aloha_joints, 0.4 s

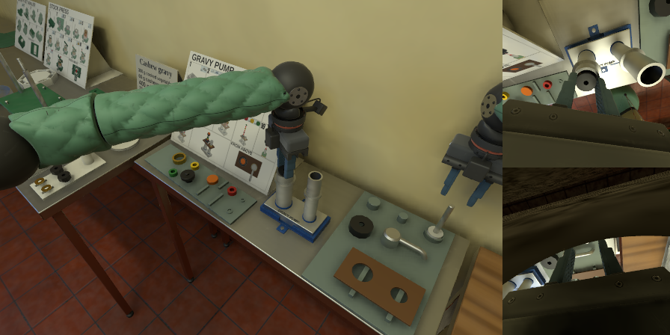R joints -49 119 33 79 112 -74 36, 799 -708 156, 0 0 -100, -51 -86 0, 39. L joints 91 -11 -87 56 89 -92 5, 838 -346 152, 0 0 -100, -88 -47 0, 30. Torso joints 588. Base. Camera 310 -368 637, 72 14 -68, 16 -99 -3
[1.590, -0.190, -1.526, 0.971, 1.557, -1.609, 0.081, 0.27, -0.860, 2.071, 0.568, 1.373, 1.961, -1.297, 0.623, 0.35, 0.588, 0.000, 0.000, 0.000]

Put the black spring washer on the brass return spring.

[1.590, -0.190, -1.526, 0.971, 1.558, -1.610, 0.082, 0.41, -0.860, 2.071, 0.568, 1.373, 1.961, -1.297, 0.623, 0.35, 0.588, 0.000, 0.000, 0.000]
